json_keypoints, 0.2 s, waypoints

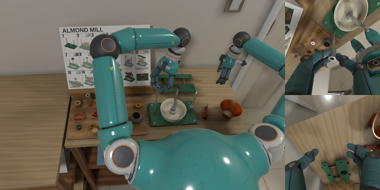R 562 -293 100, 3 11 -99, -96 27 0, 74, tips 0 -46 145, 12 45 147, -12 45 146. L 407 67 209, -22 32 -92, -77 -64 -4, 9, tips 0 15 145, 12 -11 146, -12 -11 146. Base. Camera -191 207 890, 63 -8 -77, -9 -100 2
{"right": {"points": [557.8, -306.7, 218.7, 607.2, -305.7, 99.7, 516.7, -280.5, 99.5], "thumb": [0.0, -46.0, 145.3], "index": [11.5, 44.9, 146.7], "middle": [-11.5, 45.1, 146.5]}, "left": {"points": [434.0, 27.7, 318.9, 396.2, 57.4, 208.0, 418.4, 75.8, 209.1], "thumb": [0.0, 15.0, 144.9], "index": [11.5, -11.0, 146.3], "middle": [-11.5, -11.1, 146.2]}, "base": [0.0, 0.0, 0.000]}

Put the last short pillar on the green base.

{"right": {"points": [558.1, -306.7, 218.8, 607.7, -305.8, 99.8, 516.5, -280.4, 99.6], "thumb": [0.0, -46.3, 145.3], "index": [11.5, 45.3, 146.7], "middle": [-11.5, 45.5, 146.5]}, "left": {"points": [433.8, 27.5, 299.9, 399.4, 60.0, 189.2, 414.8, 72.7, 189.9], "thumb": [0.0, 2.9, 139.8], "index": [11.5, -1.6, 142.3], "middle": [-11.5, -0.2, 141.3]}, "base": [-0.2, -0.1, 0.000]}
